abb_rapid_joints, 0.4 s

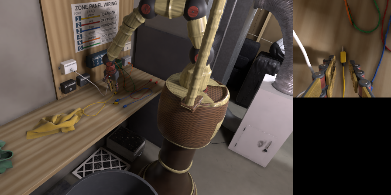R joints -14 23 64 66 -35 32 122, 578 53 916, 7 -30 -95, -98 -22 0, 28. Torso joints 424. Base. Camera -228 1006 1738, 39 -72 -58, -83 -55 12
MoveAbsJ [-14.2,23.2,63.5,65.9,-34.6,32.2,121.7], vmax, fine, tool0;
g_MoveTo 28.0;
Set_torso [423.6];
Set_base [0.0,0.0,0.0];

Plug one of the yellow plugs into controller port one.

MoveAbsJ [-13.3,25.7,65.5,63.8,-37.7,29.6,123.9], vmax, fine, tool0;
